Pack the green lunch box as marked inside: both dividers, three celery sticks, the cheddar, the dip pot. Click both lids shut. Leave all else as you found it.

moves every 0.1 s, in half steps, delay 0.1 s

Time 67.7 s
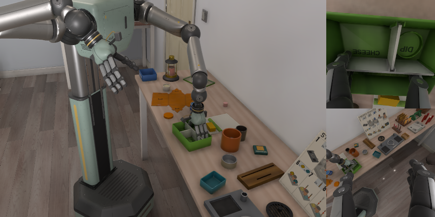C530 R473601479566574485473505404126t500425645i523574647m500574647r477574647e352561493 L548718561500600500457500590126t500575645i523426647m500426647r477426647e538603621

L500436504e515454508
L500416504e518446513
L500402504e518442518
L505400509e516438518
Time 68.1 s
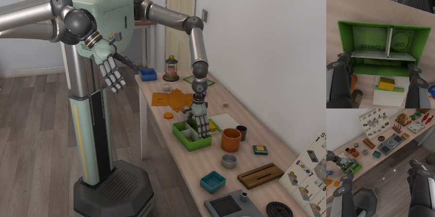C530 R473601479566574485473505404126t500425645i523574647m500574647r477574647e352561493 L548700561500600500457500590126t500575645i523426647m500426647r477426647e543590625

L524412524501502502500
L545430542501504502500
L565458559500504500500
L572486568500504500500
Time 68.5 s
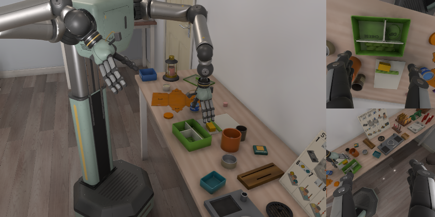C530 R473601479566574485473505404126t500425645i523574647m500574647r477574647e352561493 L555685567500600500459500591126t500575645i523426647m500426646r477426647e546581631

L577498573500506500500
L575502569500506500500e511494542
L571520567500504500500e508504532
L561540556500504500500e502520517
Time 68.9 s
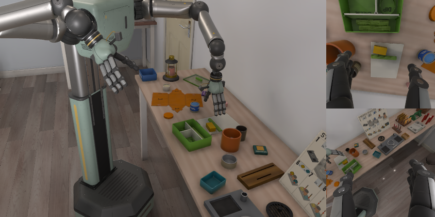C530 R473601479566574485473505404126t500425645i523574647m500574647r477574647e352561493 L572686582500600500463500593126t500575645i523426647m500426646r477426647e549579643

L538562539
L516570518
L504562507
L499540503
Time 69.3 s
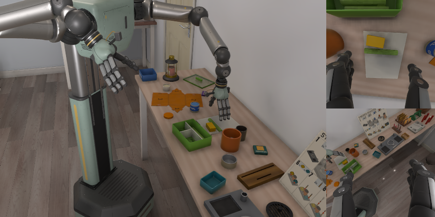C530 R473601479566574485472505404126t500425645i523574647m500574647r477574647e352561493 L579701589499600500464499593126t500575645i523426647m500426646r477426647e549588644

L496520502
hold
hold
hold
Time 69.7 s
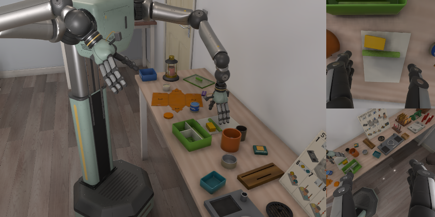C530 R473601479566574485473505404126t500425645i523574647m500574647r477574647e352561493 L579703589500600500464500593126t500575645i523426647m500426646r477426647e549590644

L498516501
L498536501
L497550504
L497550504499498498500
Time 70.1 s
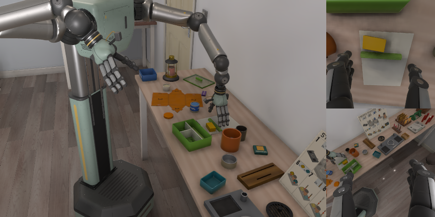C530 R473601479566574485473505404126t500425645i523574647m500574647r477574647e352561493 L579710589500600500464500593126t500575645i523426647m500426646r477426647e548595642

L497544504
L499530503
L499514503
hold
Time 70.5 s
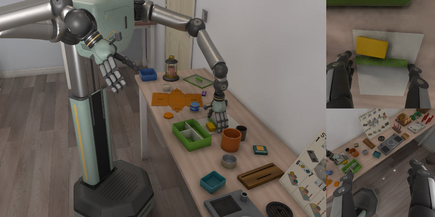C530 R473601479566574485473505404126t500425645i523574647m500574647r477574647e352561493 L578717589500600500463500593126t500575645i523426647m500426646r477426647e547600640

hold
Lt500498500i500502500m500502500r500501500
Lt500495500i500505500m500505500r500505500
Lt500495500m500505500
Lt500495500i500504500m500505500
Lt500501500i500503500m500499500r500503499
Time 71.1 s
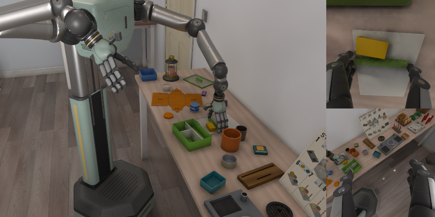C530 R473601479566574485473505404126t500425645i523574647m500574647r477574647e352561493 L579718589500600500463500593124t500572645i523430647m500430646r477431647e546600640

Lt500498501i500500501m500502501r500499500
Lt500494503i500501501m500505502r500501501
Lt500489503i500504501m500508502r500503501
hold
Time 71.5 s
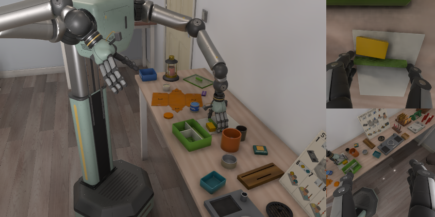C530 R473601479566574485473505404126t500425645i523574647m500574647r477574647e352561493 L579718589500600500463500593124t500571645i523432648m500430647r477431647e546600640

hold
Lt500493501m500509502
Lm500510502
Lr500501500
L497496504t500494501i500501500m500510502
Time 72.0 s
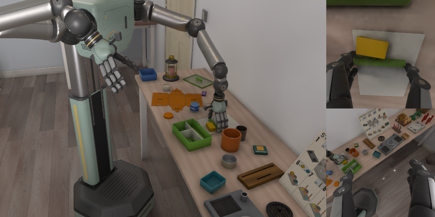C530 R473601479566574485473505404126t500425645i523574647m500574647r477574647e352561493 L579718589500600500463500593119t500567646i523436648m500430646r477436648e546600640

L497482504e504484498
L499464503
L499442503
L499422503i500501500m500510502r500501500
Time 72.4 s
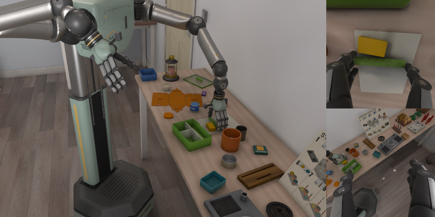C530 R473601479566574485473505404126t500425645i523574647m500574647r477574647e352560493 L579714589501600500463500593119t500567646i523437648m500431646r477437648e547596641

L499408503t500495501m500508502
L493406499t500496501i500500499r500500499
L479414486t500497500i500498499m500507501r500498499e504444503
L461426469501498502500t500498500m500506501
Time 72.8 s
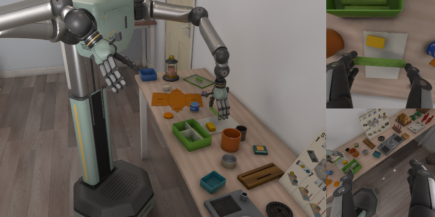C530 R473601479566574485473505404126t500425645i523574647m500574647r477574647e352560493 L578695589501600500463501593118t500567646i523438648m500431646r477438648e550585647

L439454453501496502500t500499500i500497500r500497500
L430484444500496500500i500498500m500505502r500498500
L426498441500496500500t500499501m500504502r500498500
L423500439501496502500i500499499m500504501
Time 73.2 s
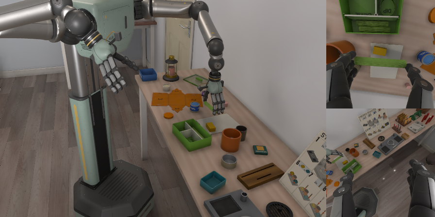C530 R473601479566574485473505404126t500425645i523574647m500574647r477574647e352561493 L567685579501600500461500592120t500569645i523435647m500432646r477434647e549579643

L426504441501496502500e482508440
L427512443500496500500t500495501i500501500m500505501r500501500
L443530455498496501500t500492501r500502500
L460548471i500502501m500505502
